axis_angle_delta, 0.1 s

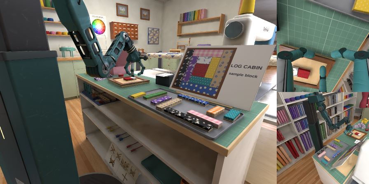R 491 -62 81, 1 0 -100, -73 68 -1, 48, tips 0 -32 137, 28 16 137, -28 16 136. Base. Camera -315 -451 261, 87 39 -31, 41 -91 -1

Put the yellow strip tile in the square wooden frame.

position: -5.3 -3.3 0.0; rotation: -0.07 0.23 -0.97 4.1; gripper: 4.8; thumb: 0.0 0.0 0.0; index: 0.0 0.0 0.0; middle: 0.0 0.0 0.0
base: 0.0 0.0 0.0
